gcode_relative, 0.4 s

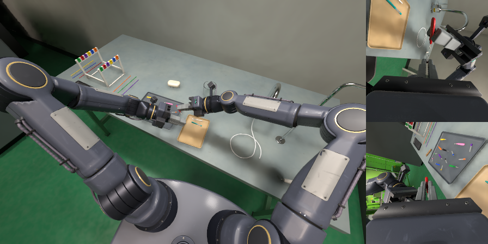R 452 181 191, -3 88 -47, 47 -40 -79, 6. L 385 149 181, 21 -90 -38, 21 -34 92, 6. Camera 41 25 716, 54 19 -82, 33 -94 0

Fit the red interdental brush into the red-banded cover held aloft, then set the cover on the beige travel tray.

T1 G91 G1 X-9.2 Y-6.3 Z-2.1 A0.4 B0.2 C0.5 S5.0
T2 G91 G1 X0.3 Y-0.5 Z0.2 A0.0 B0.0 C0.0 S4.7
